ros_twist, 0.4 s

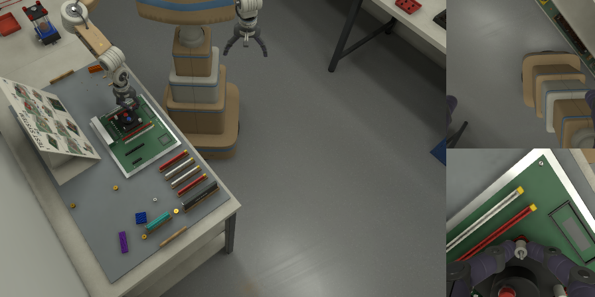R 432 -226 66, 0 0 -100, 0 100 0, 6, tips 0 -12 146, 0 11 146. L 369 256 360, 0 0 -100, 0 -100 0, 126, tips 0 75 146, 0 -74 147. Base. Camera 1314 223 1388, -47 -3 -88, -5 100 0

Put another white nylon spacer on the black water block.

right_twist: {linear: {x: 0.000, y: 0.000, z: 0.000}, angular: {x: 0.00, y: 0.00, z: 0.00}}
right_gripper: {position: 0.015}
right_thumb: {thumb_x: 0.000, thumb_y: -0.026, thumb_z: 0.006}
right_index: {index_x: 0.000, index_y: 0.036, index_z: 0.011}
left_twist: {linear: {x: 0.000, y: 0.000, z: 0.000}, angular: {x: 0.00, y: 0.00, z: 0.00}}
left_gripper: {position: 0.126}
left_thumb: {thumb_x: 0.000, thumb_y: 0.000, thumb_z: 0.000}
left_index: {index_x: 0.000, index_y: 0.000, index_z: 0.000}
cmd_vel: {linear: {x: 0.000, y: 0.000}, angular: {z: 0.000}}
